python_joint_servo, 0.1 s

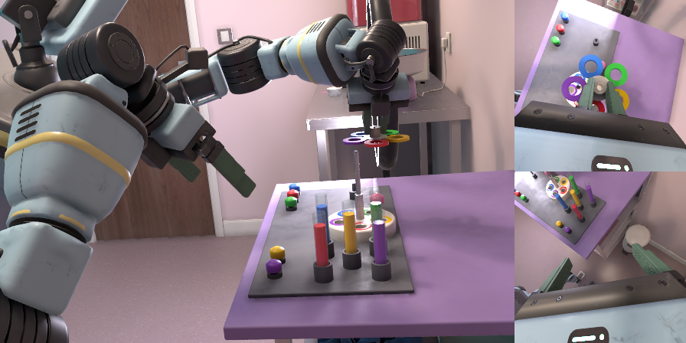R joints 98 44 -32 131 -91 99 27, 429 -154 277, 39 47 -79, 77 -64 0, 110. L joints 133 24 -103 57 -104 116 122, 626 341 225, -9 58 -81, 99 14 -1, 21. Torso joints 403. Camera 641 -867 482, -21 94 -26, 98 19 -11
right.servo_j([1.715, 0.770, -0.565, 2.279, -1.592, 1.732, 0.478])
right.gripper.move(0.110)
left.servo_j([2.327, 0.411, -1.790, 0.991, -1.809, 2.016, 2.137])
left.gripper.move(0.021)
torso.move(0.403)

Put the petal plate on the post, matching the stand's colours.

right.servo_j([1.717, 0.770, -0.564, 2.278, -1.591, 1.733, 0.478])
left.servo_j([2.380, 0.465, -1.853, 1.150, -1.712, 2.015, 2.245])
left.gripper.move(0.015)
